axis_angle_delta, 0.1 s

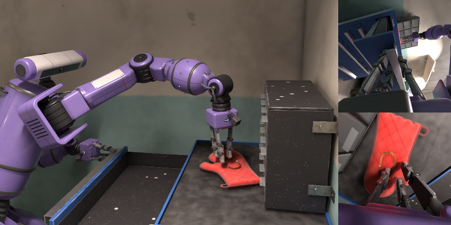R 590 -528 196, 5 -2 -100, -96 27 -5, 27. L 359 -10 79, 49 -87 1, -1 1 100, 23. Camera -146 -1411 666, 49 83 -26, 86 -51 -4

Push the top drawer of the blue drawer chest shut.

right position: -1.7 1.2 3.4; rotation: 0.21 0.78 0.59 0.1; gripper: 5.4
left position: 3.1 -3.2 0.0; rotation: -0.20 -0.69 -0.69 0.1; gripper: 0.0
